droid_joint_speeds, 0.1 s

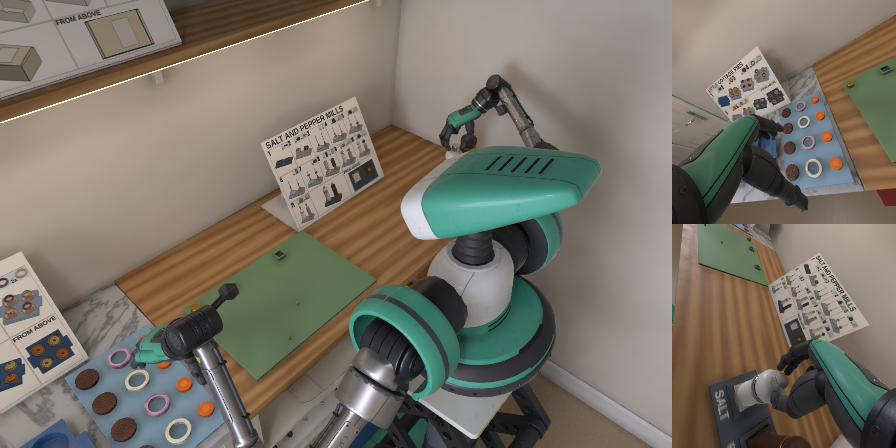R joints 71 78 -42 49 107 -96 -75, 435 -615 186, 1 0 -100, 67 74 0, 34, tips 15 22 124, 24 71 125, 7 72 126, -10 40 66, -21 39 60. L joints -4 55 55 126 63 -108 16, 343 479 239, 0 0 -100, -96 -26 0, 96, tips 15 12 123, 21 -106 124, 4 -106 125, -13 -107 122, -28 -104 102. Torso joints 265. Base. Camera -231 654 1037, 52 -55 -65, -73 -69 0

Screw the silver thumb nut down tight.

[0.04, -0.05, 0.00, -0.07, -0.05, -0.02, -0.03, 0.65, 0.000, 0.000, 0.000, 0.000, 0.000, 0.000, 0.000, 0.000, 0.000, 0.000, 0.000, 0.000, 0.000, 0.000, 0.000, 0.00, 0.02, -0.03, 0.00, 0.00, 0.01, 0.02, 0.00, 0.000, 0.000, 0.000, 0.000, 0.000, 0.000, 0.000, 0.000, 0.000, 0.000, 0.000, 0.000, 0.000, 0.000, 0.000, 0.000, 0.000, 0.000, 0.00]
